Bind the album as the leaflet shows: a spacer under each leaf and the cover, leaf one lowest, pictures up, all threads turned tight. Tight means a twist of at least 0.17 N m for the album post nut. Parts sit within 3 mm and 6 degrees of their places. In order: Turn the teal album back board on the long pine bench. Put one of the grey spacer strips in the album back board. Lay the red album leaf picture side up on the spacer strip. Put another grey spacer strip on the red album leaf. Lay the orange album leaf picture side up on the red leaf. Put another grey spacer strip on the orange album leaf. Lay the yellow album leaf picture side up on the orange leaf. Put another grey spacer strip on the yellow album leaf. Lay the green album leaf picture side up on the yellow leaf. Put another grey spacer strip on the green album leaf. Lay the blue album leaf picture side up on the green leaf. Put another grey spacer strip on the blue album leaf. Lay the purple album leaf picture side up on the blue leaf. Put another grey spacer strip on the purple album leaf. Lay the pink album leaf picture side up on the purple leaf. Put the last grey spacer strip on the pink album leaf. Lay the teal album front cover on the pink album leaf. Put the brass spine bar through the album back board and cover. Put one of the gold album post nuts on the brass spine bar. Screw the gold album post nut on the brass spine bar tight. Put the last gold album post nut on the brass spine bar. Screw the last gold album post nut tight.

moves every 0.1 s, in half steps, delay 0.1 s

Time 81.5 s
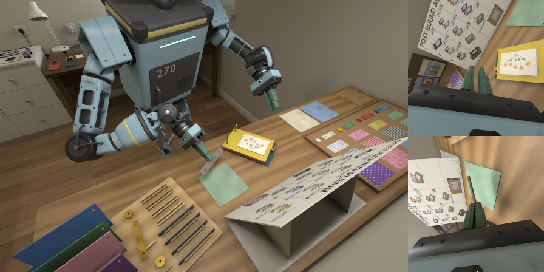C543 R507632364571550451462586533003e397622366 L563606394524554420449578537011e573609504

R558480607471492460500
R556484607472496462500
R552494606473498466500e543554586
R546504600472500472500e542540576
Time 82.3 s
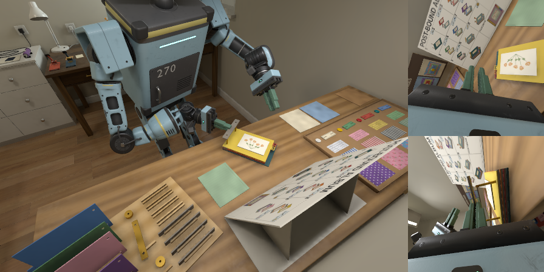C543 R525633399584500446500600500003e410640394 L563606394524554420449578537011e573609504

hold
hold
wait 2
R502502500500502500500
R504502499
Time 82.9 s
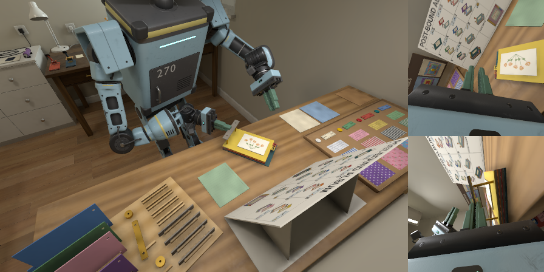C543 R525633399585500447500600500003e410640394 L563606394524554420449578537011e573609504

R504502501
R502504500
R500506500
R498508500
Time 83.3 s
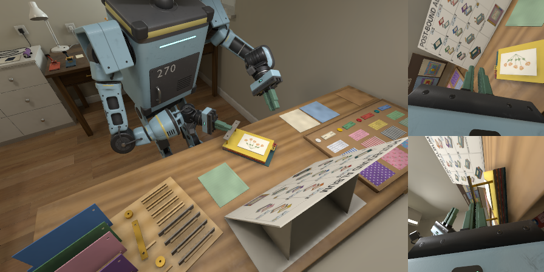C543 R525634399584500446500600500003e410641394 L563606394524554420449578537011e573609504

R500510500
R500510500
R500508500
R500508500
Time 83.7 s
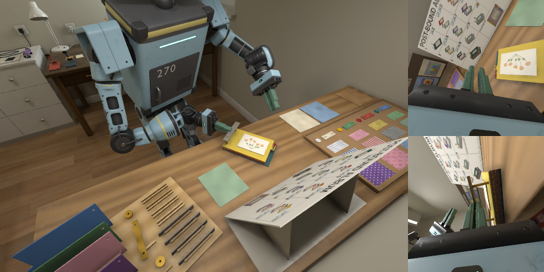C543 R525636399584500446500600500003e410641394 L563606394524554420449578537011e573609504

hold
hold
hold
R500516500
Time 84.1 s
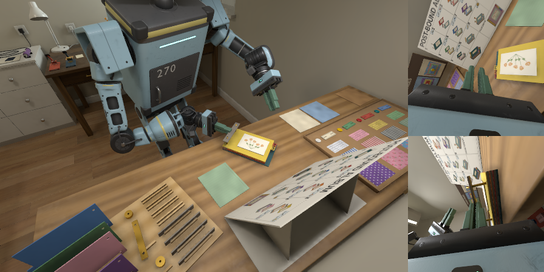C543 R525637399584500446500600500003e410641394 L563606394524554420449578537011e573609504

R500530500500500500510
R498522500500500500507
R500506500
hold
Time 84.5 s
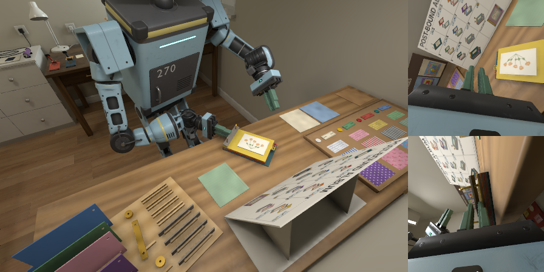C543 R525641399584500446500600500009e409641395 L563606394524554420449578537011e573609504

R497500503
R473500515
R446496522501504498500e460500506
R429480496508518483500e456500513
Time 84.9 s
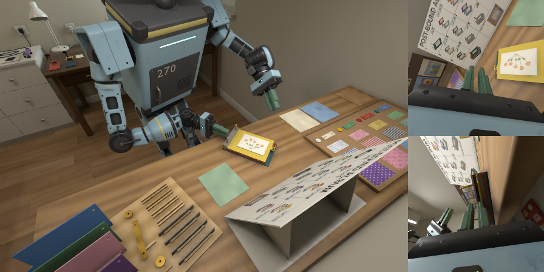C543 R519641402584500445501600500010e405641396 L563606394524554420449578537011e573609504

R424460460519534468500e460502521
R425454426523542461500e470502518
R431452406524546459506e479502514
R430456398524546459500e488500509
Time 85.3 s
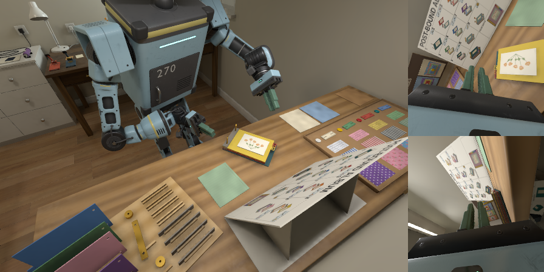C543 R503631388563490423529595512016e397641400 L563606394524554420449577537011e573609504

R432458396523548459500e498500507
R431462394520548458500e506502507
R431466394520550456500e514504505
R429472394518550456500e521506503
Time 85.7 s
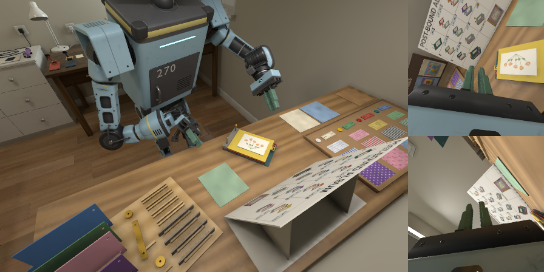C543 R487623365528490405562578509016e398641400 L563606394524554420449578537011e573609504

R429476394513552455500e529504499
R429482394511552454500e535502493
R430486396508552452500e543500489
R430494398508552452500e548500488
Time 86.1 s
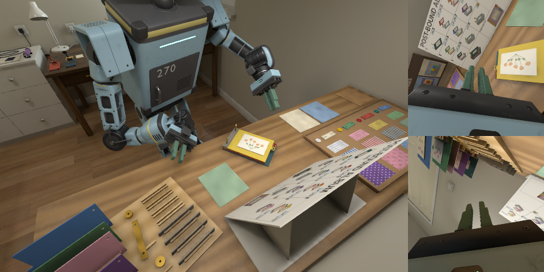C543 R471619342487495401584552486016e404642399 L563606394524554420449578537011e573609504

R432496398508554450500e565504504
R432502398506554451500e576500499
R433508400506554451500e584492491
R433510401508554450500e590482481
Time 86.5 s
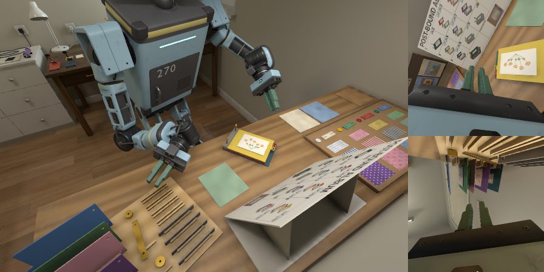C543 R456619319449511415585521452016e420641398 L563606394524554420449578537011e573609504

R437516409508550452500
R444520426508542459500
R455520445509530469500
R476512469506514482500
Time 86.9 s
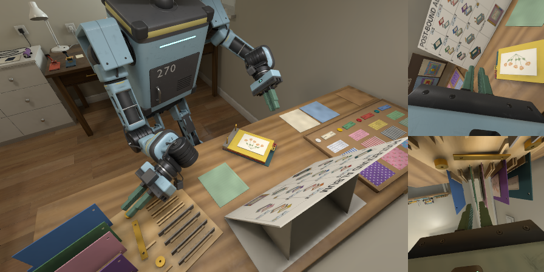C543 R443624303431534436569501427016e433636389 L563606394524554420449578537011e573609504

R494504491502504493500
hold
hold
R488506486
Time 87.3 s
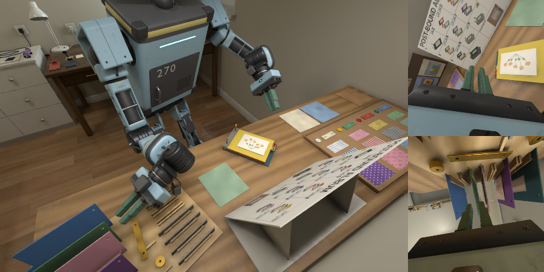C543 R443624302431536437567500426016e433635389 L563606394524554420449578537011e573609504

R475512475
R469514475
R471512476
R481508484
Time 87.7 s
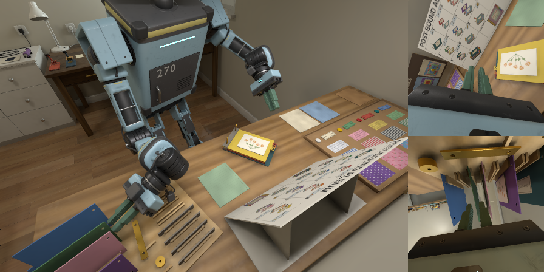C543 R436627297431536437567500426016e430635387 L563606394524554420449578537011e573609504

R494504491498500500484
hold
R500500500
hold
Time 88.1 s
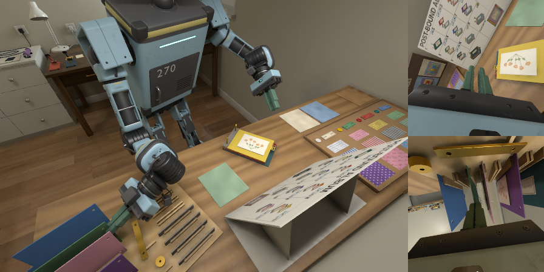C543 R436627296431536437567500426001e429635387 L563606394524554420449578537011e573609504

R500494500
R501472504
R505448511500498502500
R519440543504488509500
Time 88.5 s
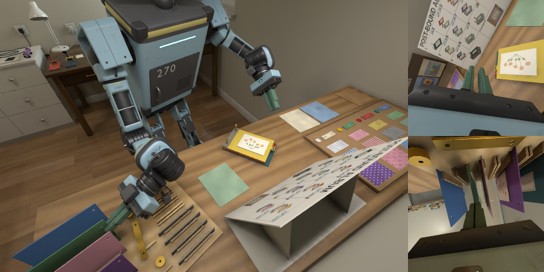C543 R436621297431536437568500427001e430634386 L563606394524554420449578537011e573609504

R532442576509478518500e510520547
R542456599513466526500e518530586
R551470609514458529500e505532598
R559480611515454533500
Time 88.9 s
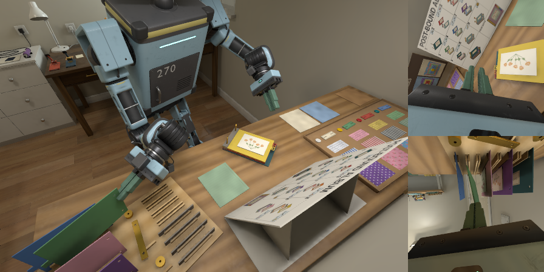C543 R445611317443531424582519446001e432640401 L563606394524554420449578537011e573609504

R568488604515450535500
R581496599515446535500
R591500596516444537500e482510552
R596504593514446538500e487506538
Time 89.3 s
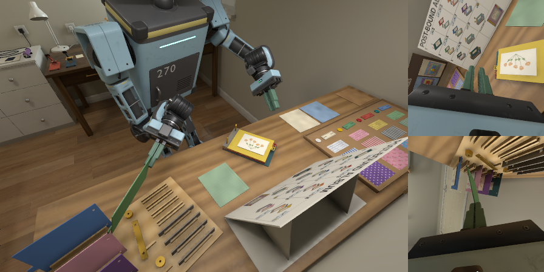C543 R462609339469530410588546485001e428643415 L563606394524554420449578537011e573609504

R600510590510446539500e492502533
R601514588504448540500e495502528
R603518587500450541500e498500523
R603522587494452543500e496500517
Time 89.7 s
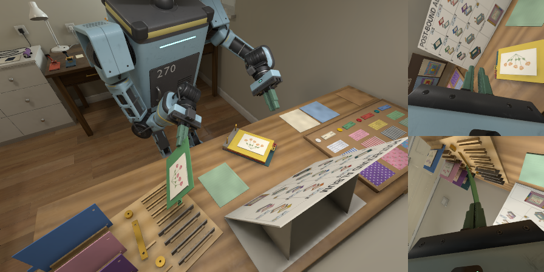C543 R484612358497529404569570519001e427644422 L563606394524554420449578537011e573609504

R600526590488454540500e494500510
R596530591481454538500
R594532592474454536500
R592538594467454533500
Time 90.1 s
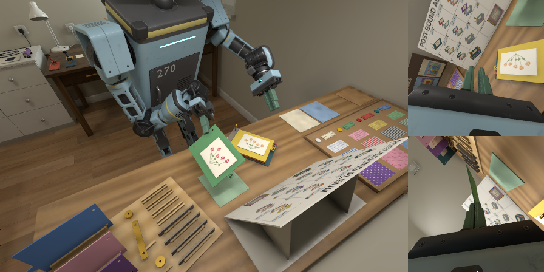C543 R505617378523519405537589527001e425644423 L563606394524554420449578537011e573609504

R589542597462454530500e493502479
R583546596460452529500e495502472
R573550591462452528500e494500470
R553552569472460526500
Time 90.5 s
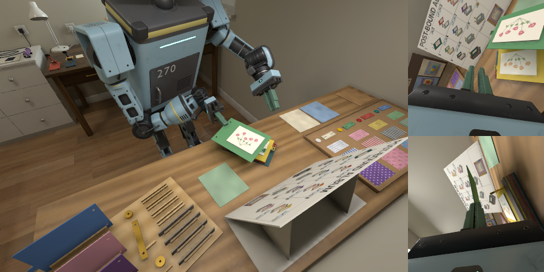C543 R523626399553501415510599507001e424644419 L563606394524554420449578537011e573609504

R531548542482472519500
R515532519492486510500
R505514505
hold
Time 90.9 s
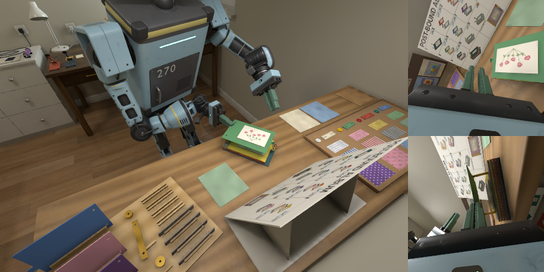C543 R528633404563500422500600500001e423644416 L563606394524554420449578537011e573609504

R500500500500498500500
hold
hold
R503500495
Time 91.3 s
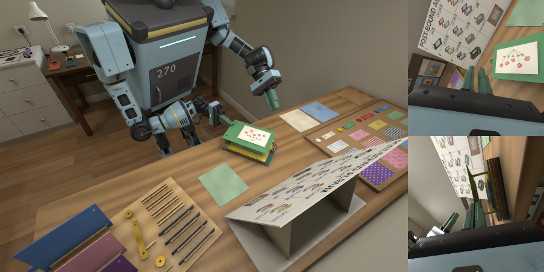C543 R527633404563500423500600500001e422644416 L563606394524554420449578537011e573609504

R504500493
hold
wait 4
R500502500
R500506500
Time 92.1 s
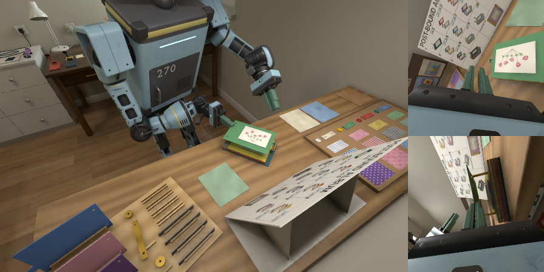C543 R528633404563500423500600500001e423644416 L563606394524554420449578537011e573609504

R500510500
R500510500
R500510500
R500510500
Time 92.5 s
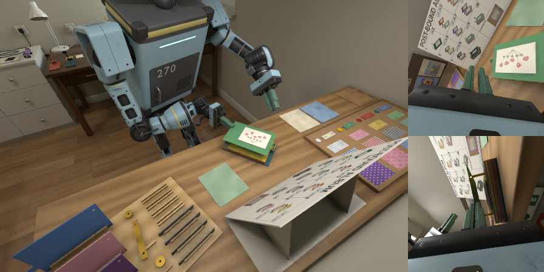C543 R528635404563500423500600500001e422644416 L563606394524554420449578537011e573609504

R500508500
R500500500
hold
hold
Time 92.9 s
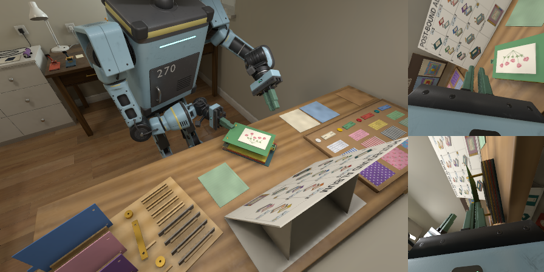C543 R528636404563500423500600500001e422644416 L563606394524554420449578537011e573609504

hold
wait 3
R500502500
R500508500
R500516500
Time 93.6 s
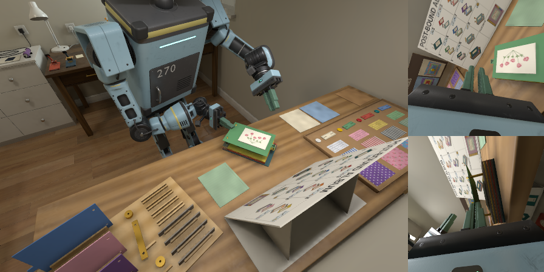C543 R528636404563500423500600500001e422644416 L563606394524554420449578537011e573609504

R500524500500500500510
R500516498500500500507
hold
hold
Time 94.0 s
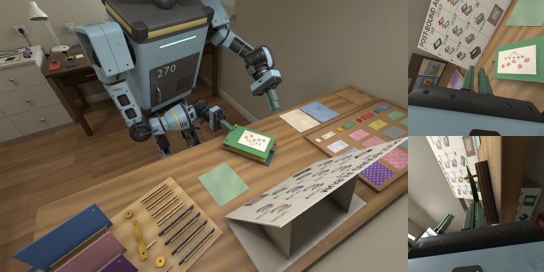C543 R528639404564499423500600500001e422644416 L563606394524554420449578537011e573609504

hold
hold
R497500503
R475500517
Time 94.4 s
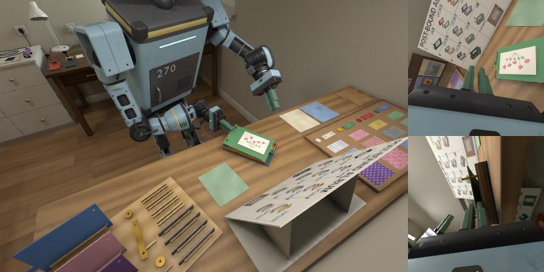C543 R528640403564500423500600500007e422644416 L563606394524554420449578537011e573609504

R450498523502500501500
R442494490511490510500
R447488447521480519500e420494436
R457488412524474523500e424482406
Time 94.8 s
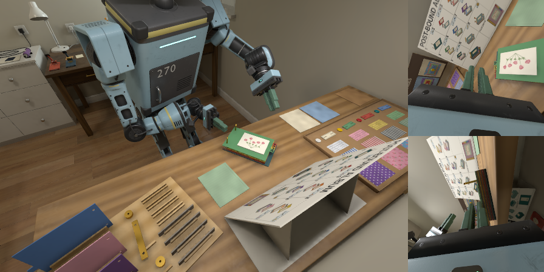C543 R518639403567508426495600506007e408644410 L563606394524554419449578537011e573609504

R467492395524474521509e434470389
R470494390524478523500e447458383
R469496388525484527500e460446384
R465498389526492528500e470438390
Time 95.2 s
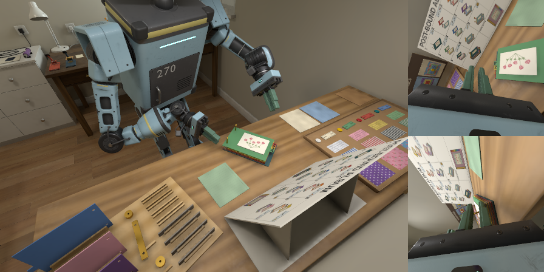C543 R510637380575533443475594521016e396635385 L563606394524554420449578537011e573609504

R461500388527498532500
R457502389528502536500
R455500390529506540500
R453498390531508542500
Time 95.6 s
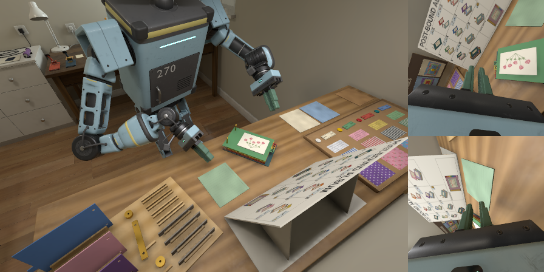C543 R501637355564561453453579539016e392620365 L563606394524554420449578537011e573609504

R451494391532510543500
R448490394534512545500
R445486397535514547500
R442486401535514549500
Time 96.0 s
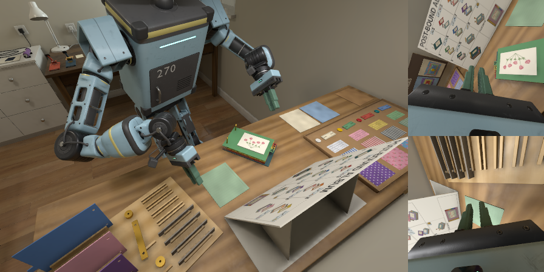C543 R490635330535588468436548560016e397606352 L563606394524554420449578537011e573609504

R444488409537512546500
R452504428535510541500
R465524451529506534500
R479522476516504521500
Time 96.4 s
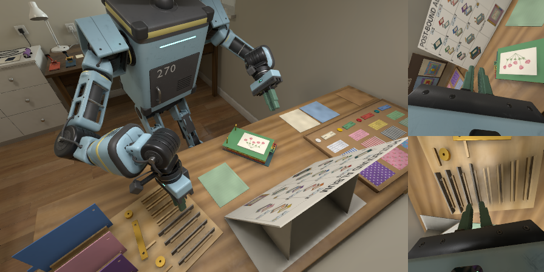C543 R478635312503600492431507572016e410598346 L563606394524554420449578537011e573609504

R492508494
hold
R500502500
R501504498500500500500
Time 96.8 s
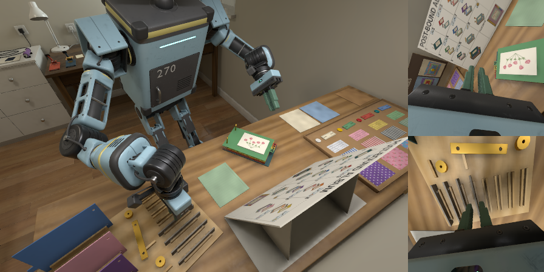C543 R476637311496600496432500573016e411598346 L563606394524554419449578537011e573609504

R500514500
R500528500
R500536500
R500534500
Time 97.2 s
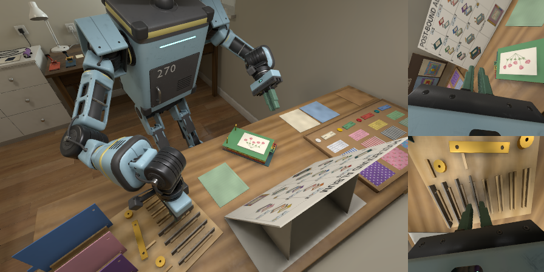C543 R476641310496600497432500573016e411600347 L563606394524554420449578537011e573609504

R500522500
R500512500500500500484
hold
hold
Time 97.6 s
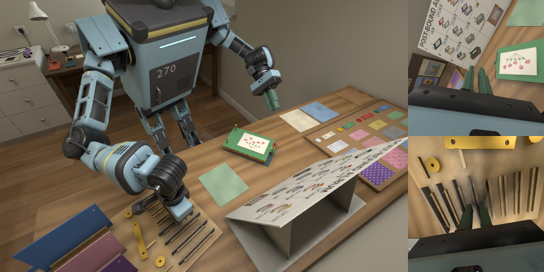C543 R477645310496600497432500573004e411601348 L563606394524554420449578537011e573609504

hold
R500496500
R500474502498500499500
R506450509495500495500
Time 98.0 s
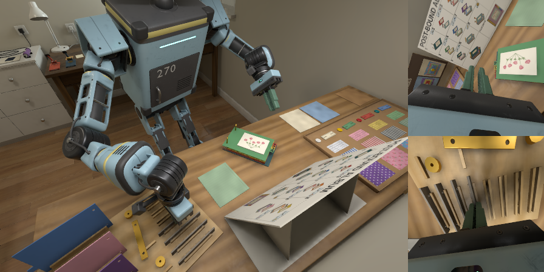C543 R477644311496600497432500573003e410600347 L563606394524554420449578537011e573609504

R525456535483496484500
R545474563470492471500
R556488583461492462500
R563494593460492457500
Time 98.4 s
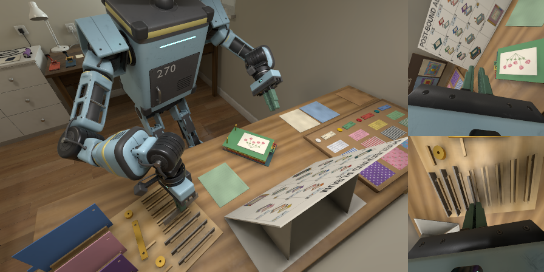C543 R484636320513597479431524569003e403604350 L563606394524554420449578537011e573609504

R568496602459488453500
R567492609460488450500
R564488612465488451500
R562484612467486451500
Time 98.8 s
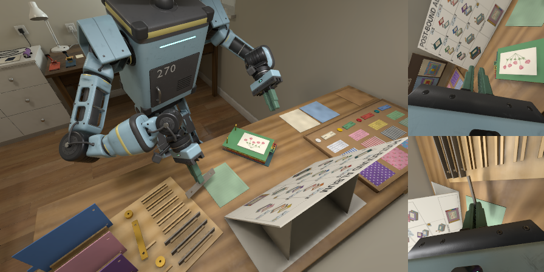C543 R498634343547576455443565550003e399615359 L563606394524554420449578537011e573609504

R560482613467486453500
R556480614470488454500
R554480614473490457500
R554484614474490461500
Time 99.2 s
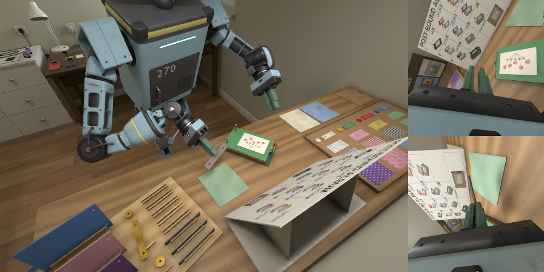C543 R511630368573542446468591527003e402630374 L563606394524554420449578537011e573609504

R554492612472492464500
R551500609473494468500e534542578
R542510590477494473500e528528561
R528524559482496478500e514516540
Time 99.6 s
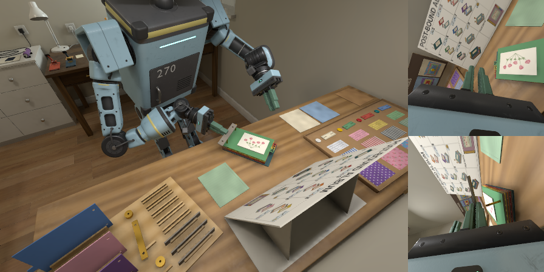C543 R522629393583511446491599507003e409639391 L563606394524554419449578537011e573609504

R513526528488498485500e503508520
R504514509
R500506500
hold
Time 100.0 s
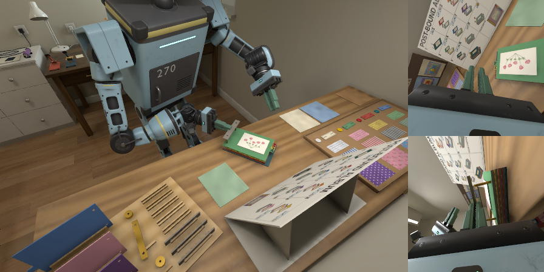C543 R525633399584500446500600500003e410640394 L563606394524554420449578537011e573609504

hold
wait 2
R500500500
R502504500500498500500
R502508500
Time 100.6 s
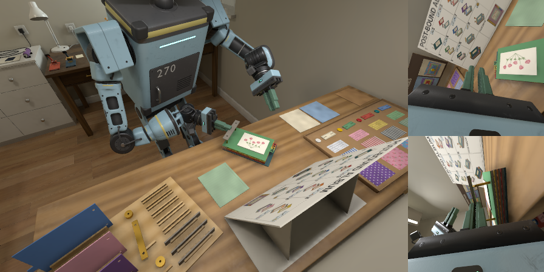C543 R525634399585500447500600500003e410640393 L563606394524554420449578537011e573609504

R500510500
R498510500
R500510500
R500510500
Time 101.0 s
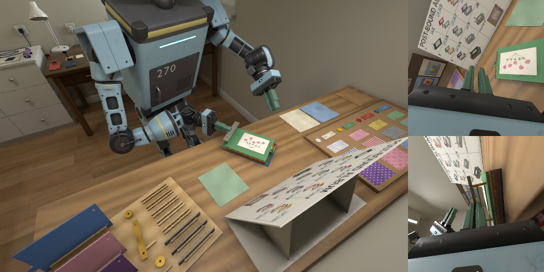C543 R525636399585500447500600500003e409640393 L563606394524554420449578537011e573609504

R500508500
hold
R500500500
R500498500
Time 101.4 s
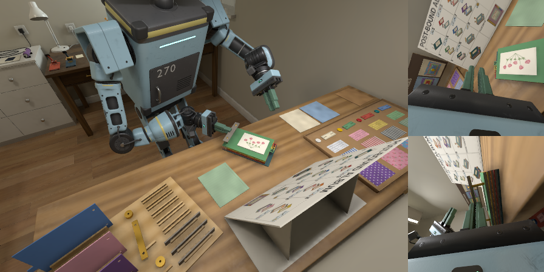C543 R525636399585499447500600500003e409640394 L563606394524554420449578537011e573609504

hold
hold
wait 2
R500502500
R500508500
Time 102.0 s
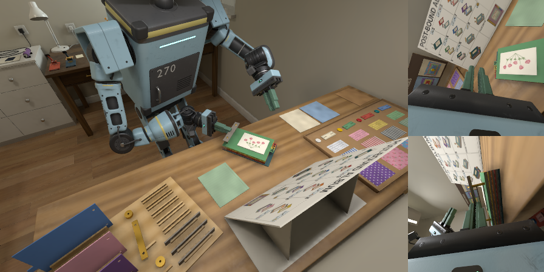C543 R525636399585500447500600500003e409640394 L563606394524554420449578537011e573609504

R500516500
R500522500500500502510
R500522500501500504506
hold
